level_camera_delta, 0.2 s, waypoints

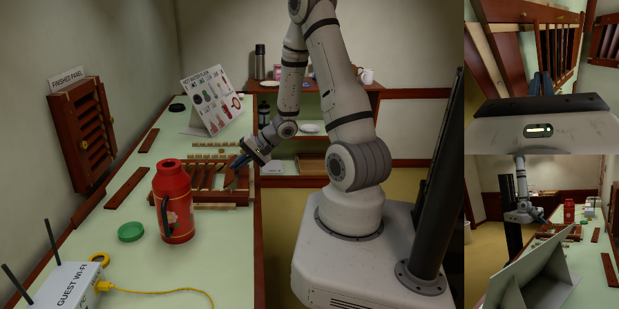R -9 525 963, -74 67 4, -67 -74 5, 6. Base. Camera 1401, -1 44 90, 100 3 0

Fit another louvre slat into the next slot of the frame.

R492509501500500500494 B500500500
